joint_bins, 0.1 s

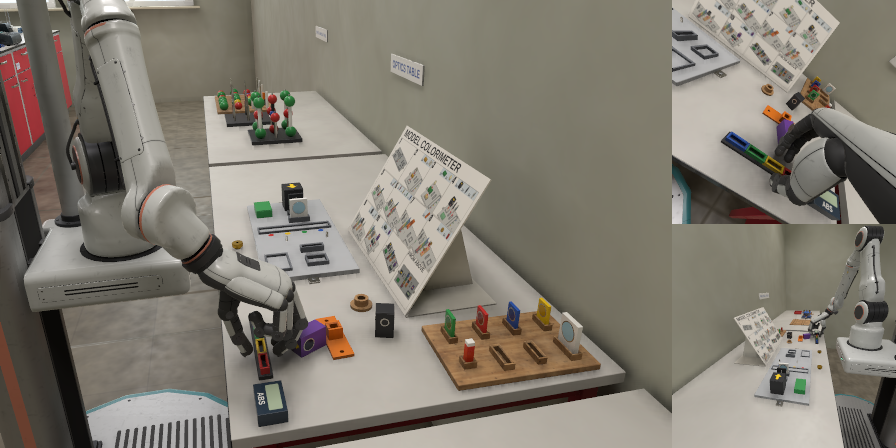R joints 72 11 137 53 45 -139, 302 -318 32, 0 -1 -100, 100 0 0, 31, tips 21 41 176, 34 93 178, 9 93 178, -14 57 94, -30 55 84. Torso joints 471. Base. Camera 248 -1117 592, 21 89 -40, 97 -23 -1

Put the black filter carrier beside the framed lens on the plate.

128 129 128 128 128 128 44 128 129 128 128 127 128 128 127 128 128 128 128 128 128 128 128 128 128 128
